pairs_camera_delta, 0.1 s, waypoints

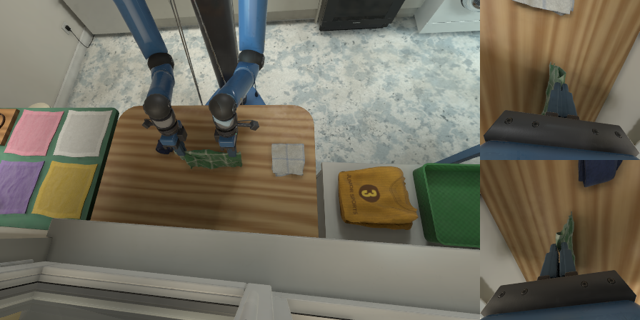R -224 -34 828, 10 56 82, 11 -83 55, 8. L -28 -27 801, 10 56 82, -11 83 -55, 2. Base. Camera 1028, -12 -32 -94

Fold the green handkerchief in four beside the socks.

R: position x=+0 y=+0 z=+1 grip=-1 | L: position x=+0 y=+0 z=+0 grip=-1 | base forward=+0 left=+0 turn_left=+0.0
